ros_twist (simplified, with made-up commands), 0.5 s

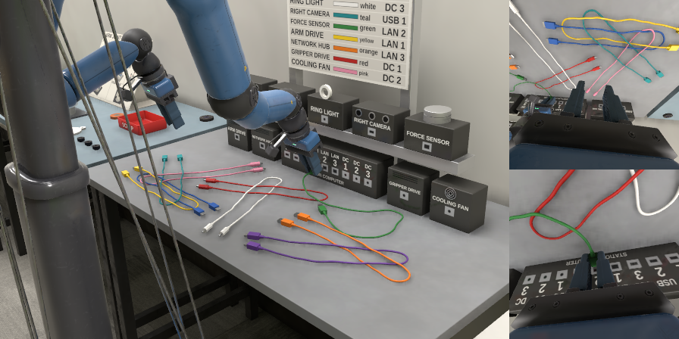R 588 0 51, 42 0 -91, 0 100 0, 15. L 304 223 207, 34 -5 -94, 13 99 0, 34. Base. Camera -461 -1048 654, 58 72 -38, 76 -64 -5

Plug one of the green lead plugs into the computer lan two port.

right_twist: {linear: {x: 0.002, y: 0.001, z: 0.000}, angular: {x: 0.00, y: 0.00, z: 0.00}}
right_gripper: {position: 0.000}
left_twist: {linear: {x: 0.000, y: 0.000, z: 0.000}, angular: {x: 0.00, y: 0.00, z: 0.00}}
left_gripper: {position: 0.034}
cmd_vel: {linear: {x: 0.000, y: 0.000}, angular: {z: 0.000}}
